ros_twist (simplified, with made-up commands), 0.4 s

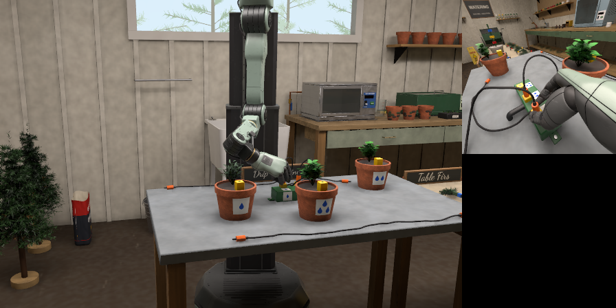R 335 100 82, -54 38 -75, 56 83 1, 12, tips 22 34 148, 21 77 150, 9 54 77, -14 51 70. Base. Camera 1983 -128 543, -98 1 -21, 1 100 0

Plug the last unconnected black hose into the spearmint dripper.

twist: {linear: {x: 0.032, y: -0.008, z: 0.035}, angular: {x: 0.00, y: 0.00, z: 0.00}}
gripper: {position: 0.013}
thumb: {thumb_x: -0.002, thumb_y: 0.003, thumb_z: 0.000}
index: {index_x: 0.001, index_y: 0.003, index_z: 0.000}
middle: {middle_x: -0.001, middle_y: -0.002, middle_z: 0.020}
ring: {ring_x: 0.000, ring_y: -0.002, ring_z: 0.015}
cmd_vel: {linear: {x: 0.000, y: 0.000}, angular: {z: 0.000}}
